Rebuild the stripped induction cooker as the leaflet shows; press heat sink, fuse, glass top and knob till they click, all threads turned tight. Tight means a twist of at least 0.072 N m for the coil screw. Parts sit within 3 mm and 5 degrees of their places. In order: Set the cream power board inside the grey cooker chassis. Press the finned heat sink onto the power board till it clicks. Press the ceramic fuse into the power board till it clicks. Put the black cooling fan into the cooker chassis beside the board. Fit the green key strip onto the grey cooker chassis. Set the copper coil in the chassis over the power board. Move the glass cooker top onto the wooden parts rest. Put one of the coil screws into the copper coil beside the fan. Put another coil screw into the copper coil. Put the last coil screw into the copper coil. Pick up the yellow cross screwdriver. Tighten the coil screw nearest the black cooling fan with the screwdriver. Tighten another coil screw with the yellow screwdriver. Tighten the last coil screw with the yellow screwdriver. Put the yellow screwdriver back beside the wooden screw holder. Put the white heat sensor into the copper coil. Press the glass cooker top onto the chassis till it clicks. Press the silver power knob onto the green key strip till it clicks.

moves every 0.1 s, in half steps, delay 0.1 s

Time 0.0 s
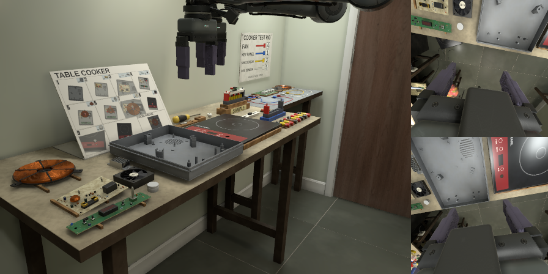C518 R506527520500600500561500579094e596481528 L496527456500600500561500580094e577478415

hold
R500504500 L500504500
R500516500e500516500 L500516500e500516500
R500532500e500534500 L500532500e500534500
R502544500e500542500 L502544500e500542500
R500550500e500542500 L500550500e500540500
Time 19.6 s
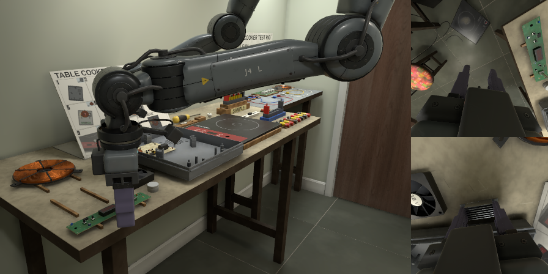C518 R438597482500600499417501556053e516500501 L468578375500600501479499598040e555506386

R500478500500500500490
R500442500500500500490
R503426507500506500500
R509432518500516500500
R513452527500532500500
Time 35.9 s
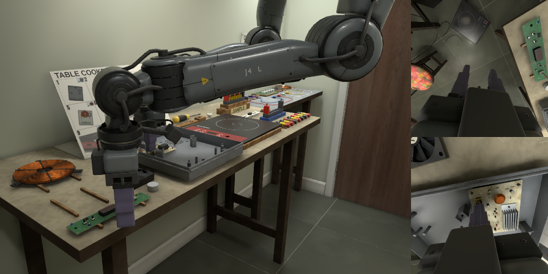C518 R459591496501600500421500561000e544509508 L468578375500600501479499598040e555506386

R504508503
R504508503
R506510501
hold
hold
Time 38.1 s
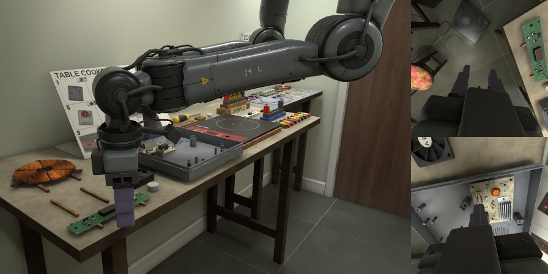C518 R459581495501600500421500561000e546509506 L468578375500600501479499598040e555506386

R482496379500496500540
R483494385500496500540
R485494385498496500540
R486496392498496500540
R490508433500498502540
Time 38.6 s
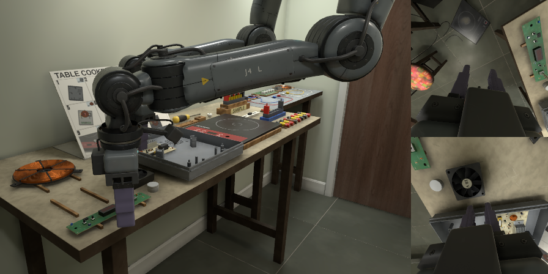C518 R455580466501600500418501558030e536508500 L468578375500600501479499598040e555506386

R497520481500500502540
R502516502500500500535
hold
hold
hold
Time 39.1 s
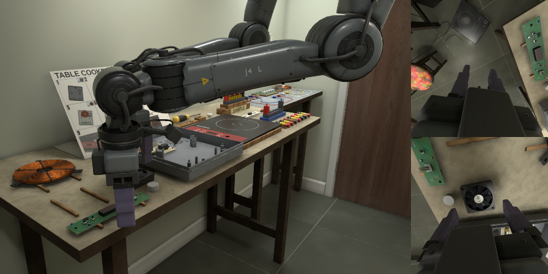C518 R453582457500600500418500557094e532506496 L468578375500600501479499598040e555506386

R502526500498500500500
R500552498
R500558498e486494487
R500550498
R502540498
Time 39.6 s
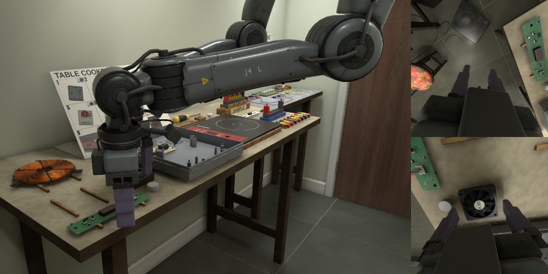C518 R454593457501600499418501557094e529505494 L468578375500600501479499598040e555506386

R500526502
R498512502
hold
hold
hold
R502500500500500500460
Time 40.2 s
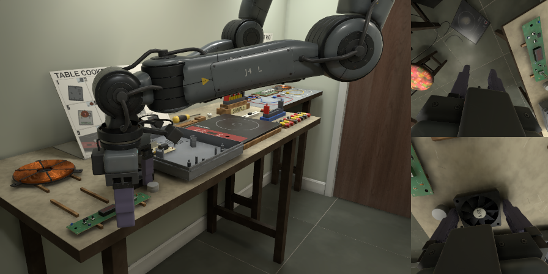C518 R454598457500600499418501557094e527504493 L468578375500600501479499598040e555506386

R502500500500500500460
R500500500500500500460
hold
R500500500500500500460
R500500500500500500460
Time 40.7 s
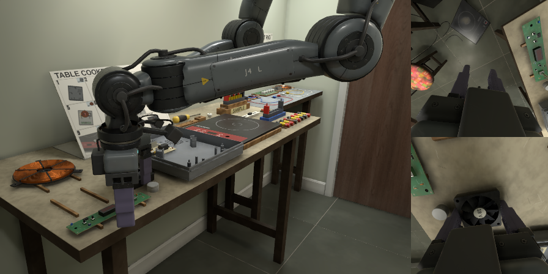C518 R454598457500600499418501557079e527505493 L468578375500600501479499598040e555506386

R500500500500500500490
R500500500500500500490
R500500500500500500490
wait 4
R500460500
R501420506
R508420536
R516440568
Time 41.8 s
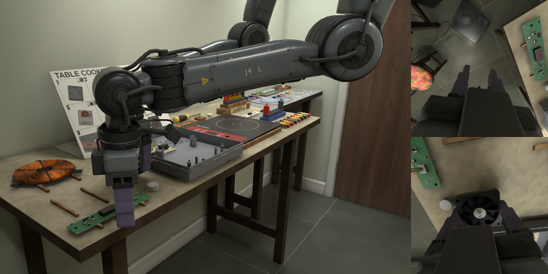C518 R454585460500600499418500557079e534507497 L468578375500600501479499598040e555506386

R525466596500502500500
R528486611
R529498615500502498500
R527500615
R527500615502502500500
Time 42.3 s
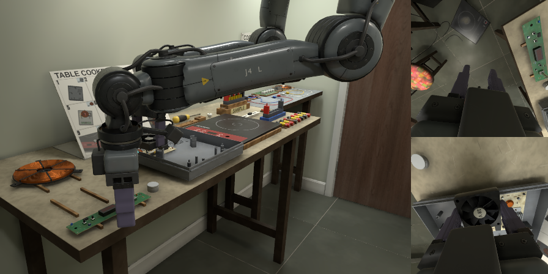C518 R461580486500600499419501558079e547509504 L468578375500600501479499598040e555506386

R529500615502504500500
R529500617
R527500615500502498500
R527502615
R528506611502502500500
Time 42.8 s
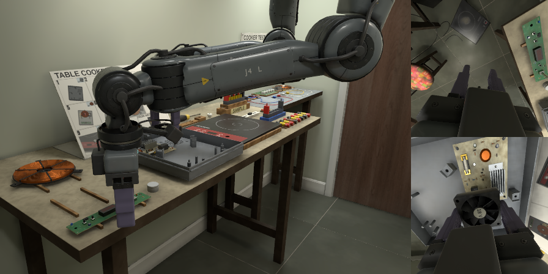C518 R469580519501600499420501560079e556510507 L468578375500600501479499598040e555506386

R524524588502502500500
R515542562
R506540532
R502528511
R500514498
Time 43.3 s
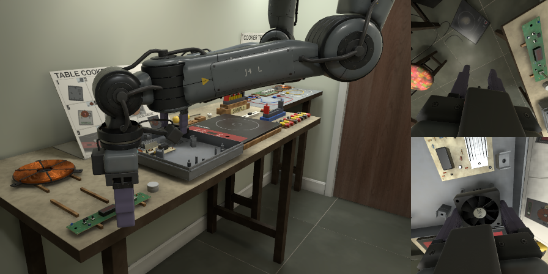C518 R474588536501600500420501560079e556510511 L468578375500600501479499598040e555506386

R500504498500502500500
R500500500
hold
hold
hold
R498498500
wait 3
R500502500
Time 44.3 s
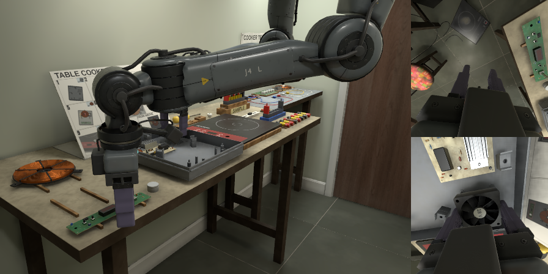C518 R474589536501600500421501561079e556510512 L468578375500600501479499598040e555506386

R498506500
R498510500
R498510500
R500510498
R500510498
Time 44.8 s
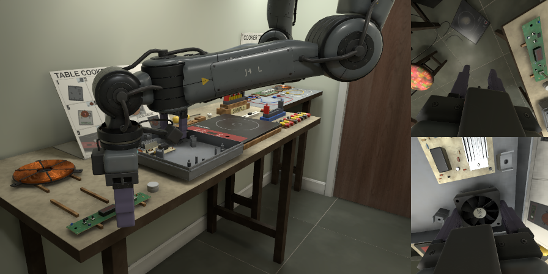C518 R474592536501600500421501561079e555510513 L468578375500600501479499598040e555506386

R500510500
R500508500
R500508500
R500510500
R500508502
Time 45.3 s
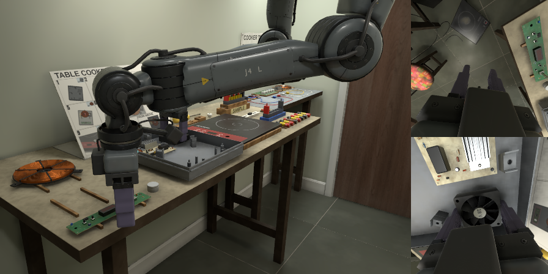C518 R474595536501600500421501561079e555509514 L468578375500600501479499598040e555506386

hold
R500502500
hold
hold
R500500500500500500500
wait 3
R500500500500500500510
R500500500500500500509
hold
hold
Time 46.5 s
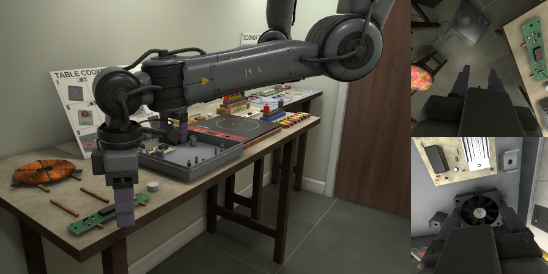C518 R474595536500600500421501561084e555509514 L468578375500600501479499598040e555506386

hold
hold
R500492500
R500472500
R500456500
R500450500
